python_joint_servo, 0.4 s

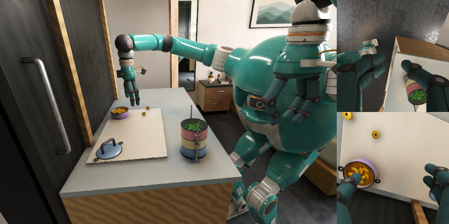R joints 126 86 -84 95 104 -90 -57, 555 -326 827, 0 1 -100, -6 100 1, 106, tips 0 -62 146, 12 61 147, -12 61 147. L joints 128 91 -54 136 -55 102 69, 337 218 916, 0 1 -100, 98 -20 0, 27, tips 0 23 146, 12 -21 147, -12 -21 147. Torso joints 274. Base. Camera 694 406 1077, -37 -83 -41, -91 42 -2
right.servo_j([2.206, 1.495, -1.472, 1.652, 1.812, -1.566, -0.991])
right.gripper.move(0.106)
right.move_thumb(0.000, -0.062, 0.146)
right.move_index(0.012, 0.061, 0.147)
right.move_middle(-0.012, 0.061, 0.147)
left.servo_j([2.229, 1.584, -0.937, 2.378, -0.959, 1.781, 1.213])
left.gripper.move(0.027)
left.move_thumb(0.000, 0.023, 0.146)
left.move_index(0.012, -0.021, 0.147)
left.move_middle(-0.012, -0.021, 0.147)
torso.move(0.274)
base.move(0.000, 0.000, 0.000)

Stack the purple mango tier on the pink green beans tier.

right.servo_j([2.104, 1.490, -1.455, 1.421, 1.778, -1.539, -1.546])
right.gripper.move(0.107)
left.gripper.move(0.028)
left.move_thumb(0.000, 0.023, 0.145)
